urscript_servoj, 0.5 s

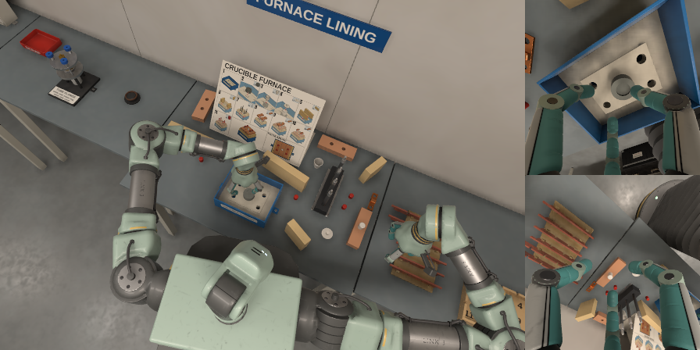R joints 40 93 -22 130 -123 128 91, 286 -433 1032, 0 -1 -100, 12 99 -1, 58, tips 0 -42 147, 30 18 147, -30 18 147. L joints 92 21 -107 104 -118 86 -47, 460 60 866, 1 -1 -100, -25 -97 1, 60, tips 0 38 146, 33 -19 146, -33 -19 146. Torso joints 358. Base. Camera -28 -37 1953, 45 3 -89, 19 -98 6
servoj([0.6947, 1.6171, -0.3814, 2.2725, -2.1470, 2.2415, 1.5892]) # right
rq_move(150) # right
set_thumb([0.000, -0.042, 0.147]) # right
set_index([0.030, 0.018, 0.147]) # right
set_middle([-0.030, 0.018, 0.147]) # right
servoj([1.6039, 0.3726, -1.8756, 1.8095, -2.0577, 1.5065, -0.8218]) # left
rq_move(148) # left
set_thumb([0.000, 0.038, 0.146]) # left
set_index([0.033, -0.019, 0.146]) # left
set_middle([-0.033, -0.019, 0.146]) # left
set_torso([0.358])
set_base([0.000, 0.000, 0.0000])

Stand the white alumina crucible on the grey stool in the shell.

servoj([1.1957, 1.1451, -0.7649, 2.0811, -2.7248, 2.8077, 1.4856]) # right
rq_move(225) # right
set_thumb([0.000, -0.015, 0.140]) # right
set_index([0.006, 0.003, 0.137]) # right
set_middle([-0.006, 0.003, 0.137]) # right
servoj([1.7038, 0.5728, -1.9032, 1.7337, -1.9511, 1.5279, -1.1362]) # left
set_thumb([0.000, 0.037, 0.146]) # left
set_base([0.000, 0.000, -0.0003])
